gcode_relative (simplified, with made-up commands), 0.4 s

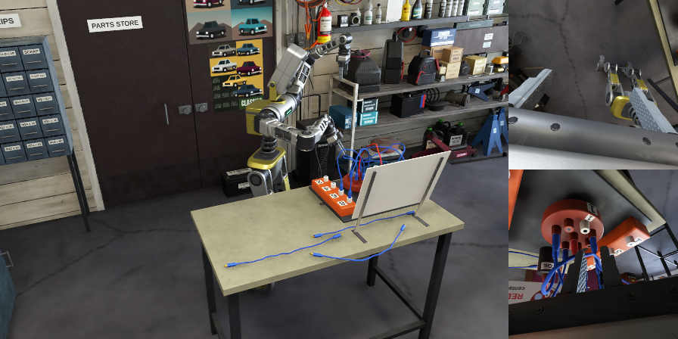R 444 -34 197, 55 4 -83, -9 100 -1, 21. L 325 360 521, 0 0 -100, 0 -100 0, 110. Base. Camera 899 -2092 1151, -39 80 -45, 91 42 -4

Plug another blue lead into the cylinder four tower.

T1 G91 G1 X-16.8 Y-80.9 Z0.9 A-0.9 B5.9 C13.4 S25.5
